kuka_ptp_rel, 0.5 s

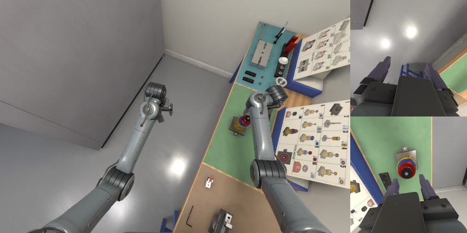R joints 27 13 -2 67 68 -103 133, 526 -411 184, 0 0 -100, 42 91 0, 56. L joints 19 -5 -21 86 8 -106 14, 512 83 217, 0 0 -100, 0 -100 0, 94. Torso joints 680. Base. Camera 216 1 927, 36 1 -93, 2 -100 0

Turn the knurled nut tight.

R: PTP_REL {A1 12.62, A2 -5.08, A3 6.45, A4 -16.30, A5 -6.91, A6 9.72, A7 2.27}
L: PTP_REL {A1 -0.12, A2 0.01, A3 -0.05, A4 0.11, A5 0.02, A6 -0.03, A7 0.03}
